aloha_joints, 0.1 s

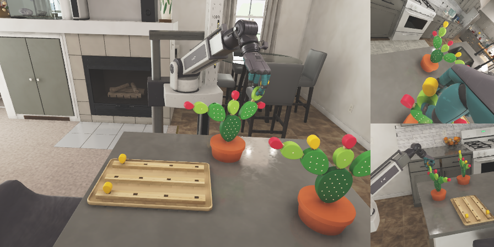R joints -17 116 78 -4 -78 5, 637 183 251, 1 -2 -100, 98 20 1, 12, tips 19 33 122, 24 60 122, 8 60 122, -8 29 64, -17 31 57. Torso joints 625. Base. Camera 1416 -187 507, -89 12 -43, 13 99 2
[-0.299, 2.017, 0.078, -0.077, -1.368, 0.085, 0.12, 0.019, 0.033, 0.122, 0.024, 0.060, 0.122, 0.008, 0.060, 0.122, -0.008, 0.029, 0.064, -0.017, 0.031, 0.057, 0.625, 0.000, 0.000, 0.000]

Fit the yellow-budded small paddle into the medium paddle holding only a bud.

[-0.297, 2.004, 0.075, -0.087, -1.359, 0.084, 0.00, 0.020, 0.067, 0.104, 0.020, 0.042, 0.117, 0.006, 0.045, 0.115, -0.008, 0.029, 0.064, -0.016, 0.031, 0.058, 0.624, 0.000, 0.000, 0.000]
